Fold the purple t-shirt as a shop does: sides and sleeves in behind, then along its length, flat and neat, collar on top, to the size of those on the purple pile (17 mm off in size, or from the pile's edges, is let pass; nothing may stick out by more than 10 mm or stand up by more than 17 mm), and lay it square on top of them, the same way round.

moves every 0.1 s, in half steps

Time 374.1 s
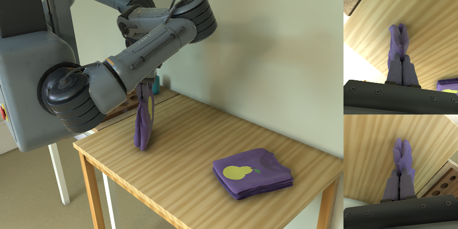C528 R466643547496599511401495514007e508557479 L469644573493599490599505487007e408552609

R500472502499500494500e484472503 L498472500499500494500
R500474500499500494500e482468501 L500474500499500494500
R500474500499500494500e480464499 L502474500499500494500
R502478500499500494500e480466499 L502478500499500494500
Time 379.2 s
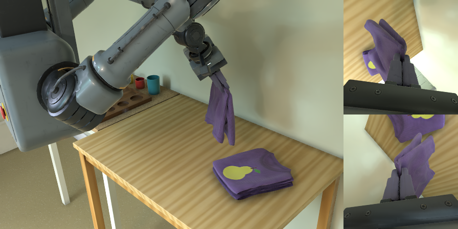C528 R535624518549585517415551489007e508534440 L531624544552585496585449511006e435550588

R572500469503490483500e521524448 L564498469503490483500
R572498471503490483500e527536445 L562498469503490483500
R570500472503490483497e523536445 L560500469503490483500
R567500474504492485500e521536446 L558500472504492485504
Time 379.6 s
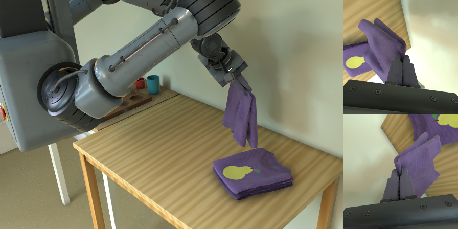C528 R551624512558578523423562483007e513540428 L545623537562578502577438516006e444553579

R565500475504492485500e521544446 L556500472504492485500
R563498475504492487500e519548444 L554500474504492485500
R557500476502494487500e514540449 L552498475502492487500
R553498477502494487500e510540454 L549498475502494489500
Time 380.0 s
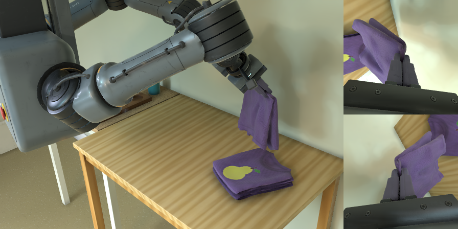C528 R564624506563572528430569481006e517550417 L557623531569572507570431519006e451556568

R551500479504494489500e508542454 L545500478504494489500
R547502480503494491500e505536459 L541502479502494489500
R543502480503496491500e500524465 L539502479503496491500
R540504483503496493500 L537504481503496493500
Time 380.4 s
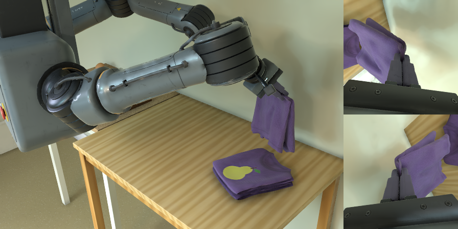C528 R575624502567567532436574479006e519557409 L567624526574567512564426520006e455560559

R536504484503496493500 L533504482503496493500
R532504486503496493500 L530504485501496494500
R528506487 L526504487501498494500
R526504487501498496500e501524480 L522504488501498496500
